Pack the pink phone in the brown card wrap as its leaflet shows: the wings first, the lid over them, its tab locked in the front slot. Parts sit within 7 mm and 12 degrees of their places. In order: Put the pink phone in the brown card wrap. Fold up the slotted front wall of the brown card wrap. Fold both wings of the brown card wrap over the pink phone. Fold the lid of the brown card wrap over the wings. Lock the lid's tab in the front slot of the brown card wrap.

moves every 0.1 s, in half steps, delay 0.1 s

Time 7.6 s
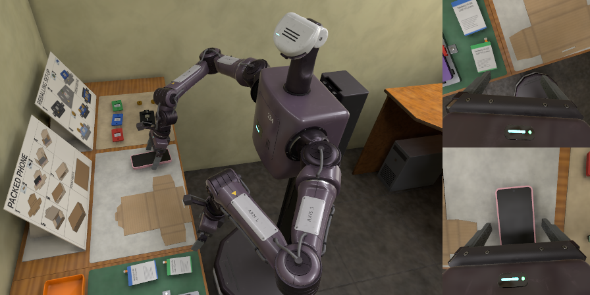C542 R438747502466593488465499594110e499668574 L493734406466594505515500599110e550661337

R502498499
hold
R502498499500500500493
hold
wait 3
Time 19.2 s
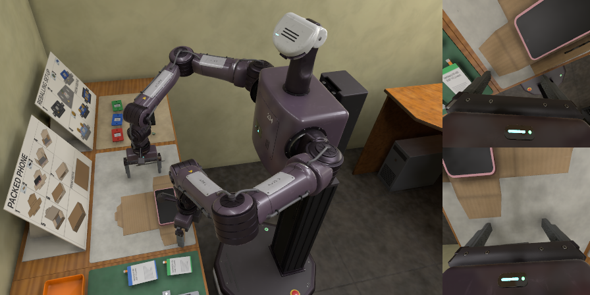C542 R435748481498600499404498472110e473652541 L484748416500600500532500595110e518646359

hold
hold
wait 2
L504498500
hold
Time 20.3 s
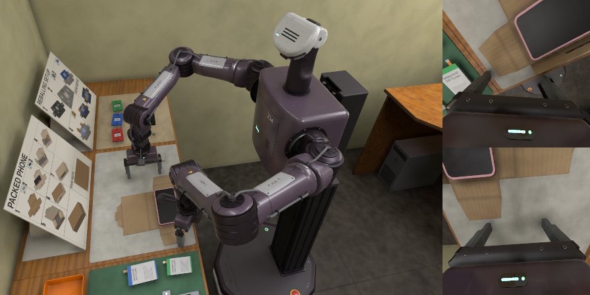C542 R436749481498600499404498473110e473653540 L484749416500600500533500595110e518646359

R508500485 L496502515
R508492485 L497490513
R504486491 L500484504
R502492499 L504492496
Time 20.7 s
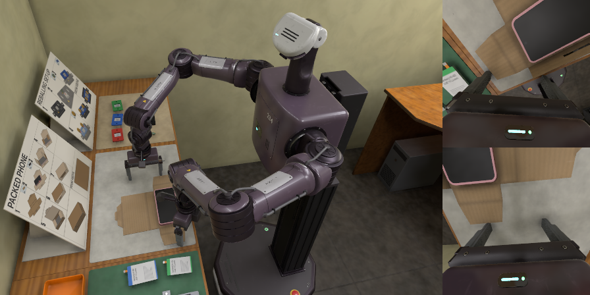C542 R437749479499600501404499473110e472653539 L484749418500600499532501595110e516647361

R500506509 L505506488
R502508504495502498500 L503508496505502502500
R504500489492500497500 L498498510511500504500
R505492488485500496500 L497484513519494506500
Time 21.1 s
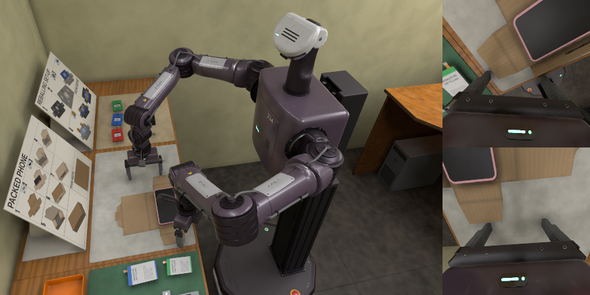C542 R437749480499600497404499473110e473654540 L484749417499600502533498594110e518647359

R504484491477502494500 L496472509528488506500
R505478488471502492500 L491462513530482507500
R506474486469500491500 L486460516527476504500
R508472480466500490500 L482458522523470502500
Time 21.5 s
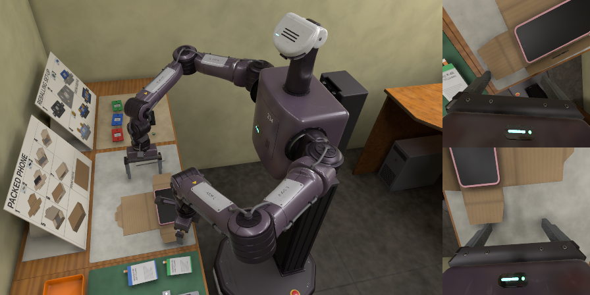C542 R437746478504598481404499473109e475654547 L482743419494598520522482596110e526648350

R509470478469502491500 L479458526523468502500
R511464468481502494500 L478456536519468502500
R514460457496500496500 L475454544512466501500
R518466446 L472462552507466505500e472488521
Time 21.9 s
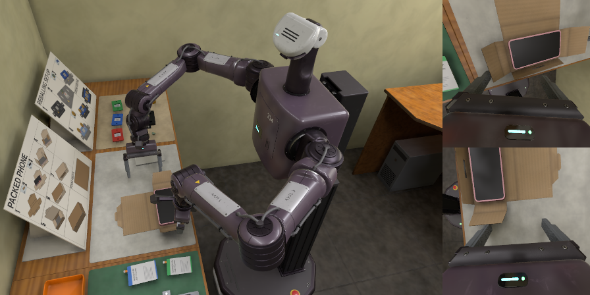C542 R438739472509593464404499473110e479655554 L477734425487594531498468595110e531649347

R520476443 L471476553501466511500e464492527
R520492443510500502500 L474492556493470517500
R519506444521500507500 L478506554487474522500
R516516452527500509500 L484520544480480523500
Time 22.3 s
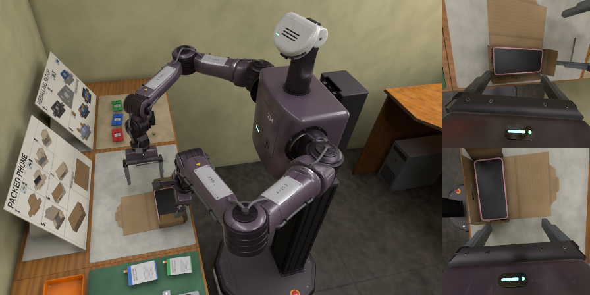C542 R442736460509595469404500473110e474653545 L471730438471592525478468592110e523647353

R513522464530500510500 L489528532476486523500
R509524478532500511500 L494532523473492522500
R507524487534500510500e490472400 L497532517472494521500
R505524493534500510500e498464394 L500532509475494522500
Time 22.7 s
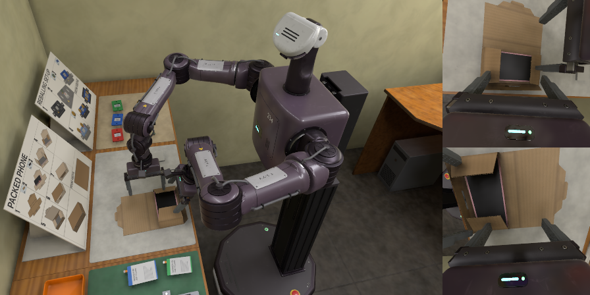C542 R444741453503600493404501473110e469652526 L468737444454588505474481595110e510649370

R502520499532500511500e504476406 L502530504479496522500
R502512499520500508500e506484441 L503518501487498513500
Re504492476
R501502502501500502500 L502502499498500501500
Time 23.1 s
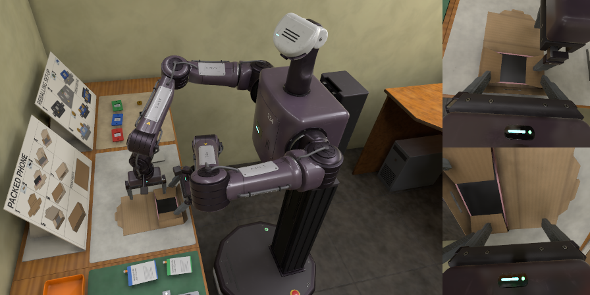C542 R444744452497599512404501473110e469645508 L468741445442581492473490596110e503652384

hold
hold
R500502504 L504500494
R500500509e500492504 L504498491499500498500e501492493
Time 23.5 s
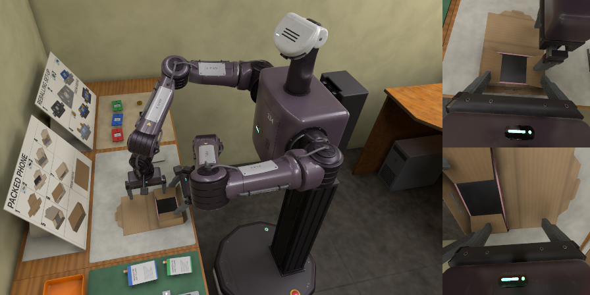C542 R444744452497599513404501473110e469645507 L468742445442581492473491596110e503652385

R499500512e501490506 L505506493488500495500e493482526
R497498513496500502500 L504512496481500494500e481478556
R495486512485500496500 L504508498485500496500
R488474508477498494500
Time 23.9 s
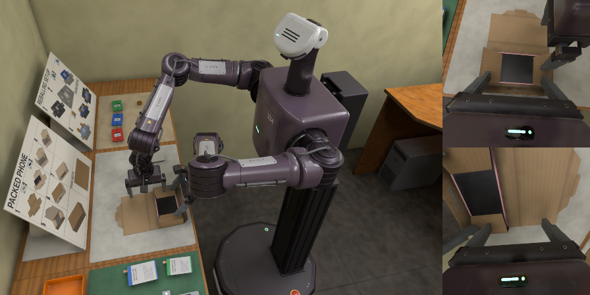C542 R444743454498599511404500473110e469643508 L469743444444582484474501596110e501649391

R470478506484486495500
R454492505494474496500
R448506504499470498500 L504502498
R451516505501470497500
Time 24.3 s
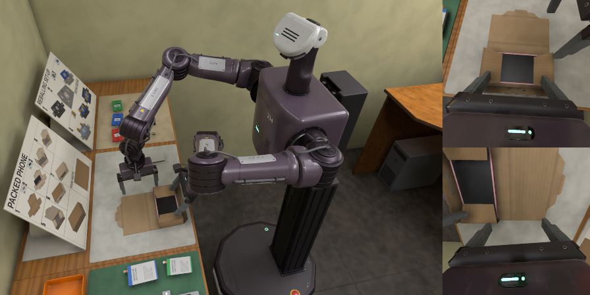C542 R435741456501600501408501461110e469642516 L469743444444581483474502596110e501648393

R461528506502470499500
R473534505500474500500
R488524504500484500500
R496508502500494500500
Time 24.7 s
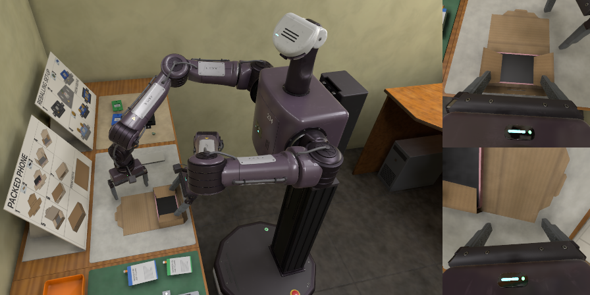C542 R427747457502600502418503443110e469645509 L469743444444581483474502596110e501648393

hold
hold
hold
R507508501
R512516501500498500500
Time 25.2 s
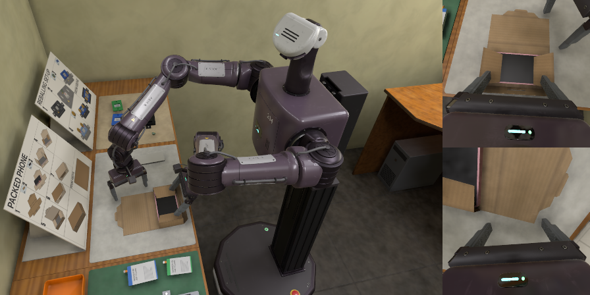C542 R427748458502600502419503442110e469645508 L469743444444581483474502596110e501648393

R517512503
R520500504
R518492504
R510486502
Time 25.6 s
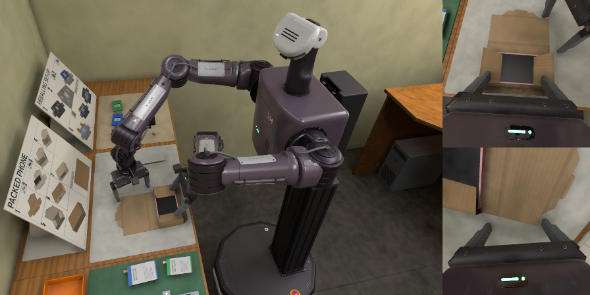C542 R429749458501600501419502441110e469646510 L469743444444581483474502596110e501648393

R499496498
R493510495
R499508498499500498500
R513500503496500497500
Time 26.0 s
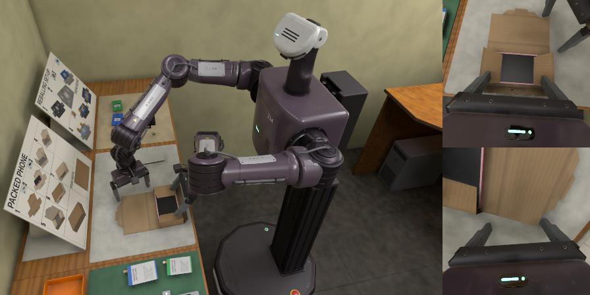C542 R428749458502600502419503441110e469646509 L469743444444581483474502596110e501648393

R515494504487500493500
R511484504477500489500
R513472503474500484500
R515462504474500479500
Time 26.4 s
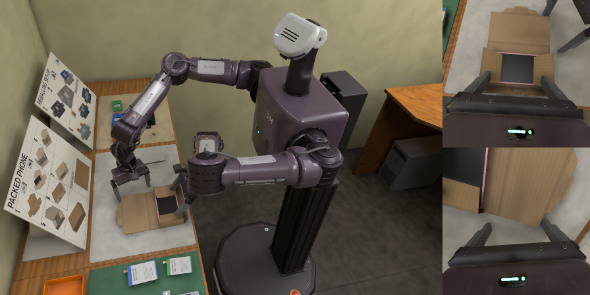C542 R430748458506599491419500442110e469646517 L469743444445582484474502597110e501648393

R522456504470498477500
R530456507470498477500
R544466512472500476500
R552480514472500476500
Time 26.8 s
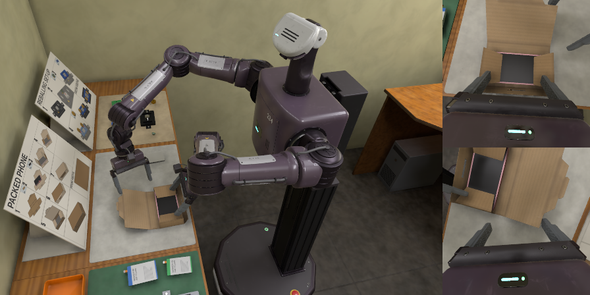C542 R433739459521593470419499441110e470645529 L469743444445582484474502597110e501648393

R555498515470498477500
R556516514470498477500
R553528511470500475500
R546526506470500475500
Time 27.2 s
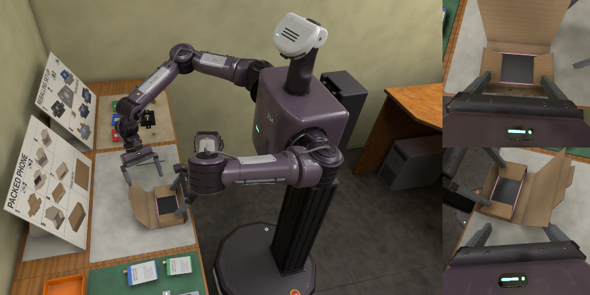C542 R444739462536579450419500441110e474651543 L469743444445582483474502597110e501648393

R537508506471500479500
R533488508475500481500
R534478510478500482500
R537478511481500485500
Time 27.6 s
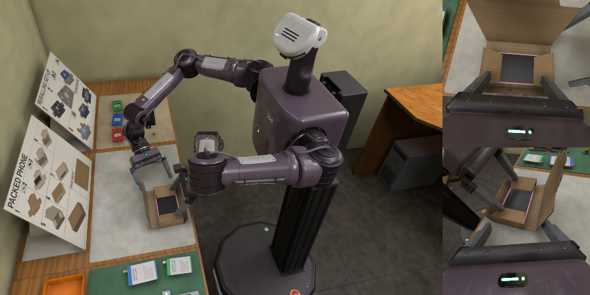C542 R452741463547559435419500441110e477659550 L469743444445582484474502596110e501648393

R538486510489500492500
R538492510
R543492510
R544488507 L502498499
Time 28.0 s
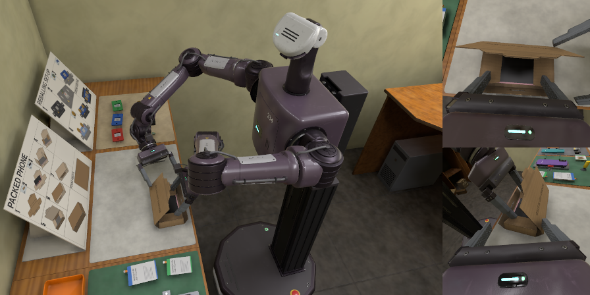C542 R460738466550550429419499442110e481661557 L469743444445582483474502596110e501648393

R541486506 L509490500e498484510
R536488504 L520478504501498497500e500458518
R524496504 L541472511506498486500e504444509
R514504502 L554472513511498477500e511440495
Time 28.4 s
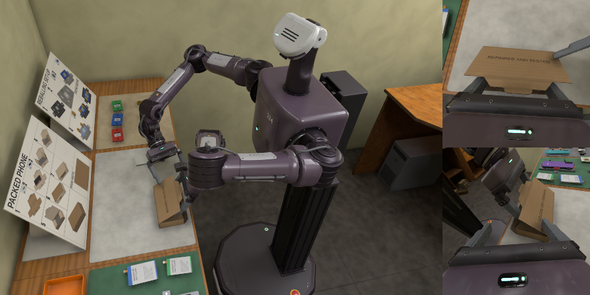C542 R468735467550550430419500442110e486660563 L471741444445582483473502596110e501644395

R509514500 L538474503512498471500e517444476
R509520500 L512480487510500470500
R506514499 L495492458507500479500
L490504436
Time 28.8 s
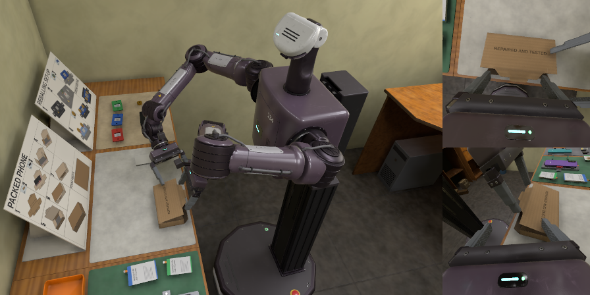C542 R471738468551550430419500441110e486661563 L478736445463592489473501596110e504633390

L490518445501500497500e516520443
R500496500503500501500 L492526466e506526468
R481492498511500508500 L495518487
R458490497522500516500
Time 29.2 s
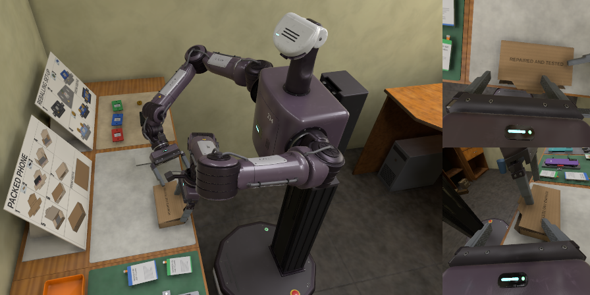C542 R471738467550551430419500441110e486661563 L475739434467594490472500596110e507636379

R445498492525508519500
R445512488527516518500
R471532492526520516500
R501544497522522513500
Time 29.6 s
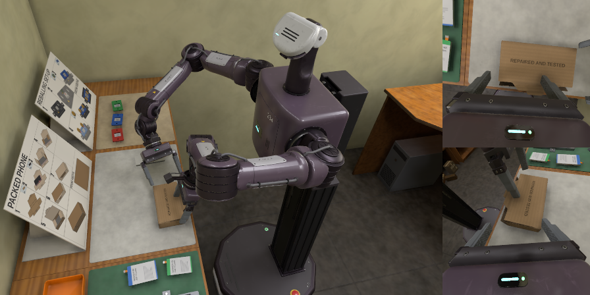C542 R459739466540568438416500446110e482657559 L475740434467594490472500596110e507636379

R519534502513520509500
R520516499504516504500
R518504487501514502500
R518502473500516500500 L501500497
